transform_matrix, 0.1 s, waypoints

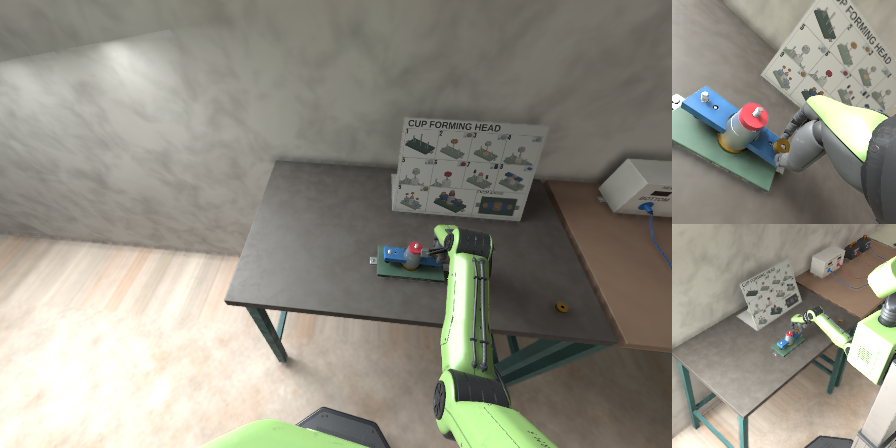R 614 -147 70, 2 -8 -100, 99 14 1, 11, tips 12 29 124, 16 65 126, 7 44 63, -10 43 55. Base. Camera 123 19 752, 60 15 -78, 25 -97 0
matrix: -0.137 0.990 0.018 0.614 0.987 0.138 -0.079 -0.147 -0.081 0.007 -0.997 0.070; gripper: 0.011; thumb: 0.012 0.029 0.124; index: 0.016 0.065 0.126; middle: 0.007 0.044 0.063; ring: -0.010 0.043 0.055
base: 0.000 0.000 0.000

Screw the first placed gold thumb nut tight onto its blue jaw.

matrix: -0.062 0.998 0.007 0.615 0.998 0.063 -0.026 -0.147 -0.026 0.005 -1.000 0.069; gripper: 0.000; thumb: 0.020 0.062 0.110; index: 0.022 0.028 0.108; middle: 0.007 0.045 0.062; ring: -0.010 0.044 0.055
base: 0.000 0.000 0.001
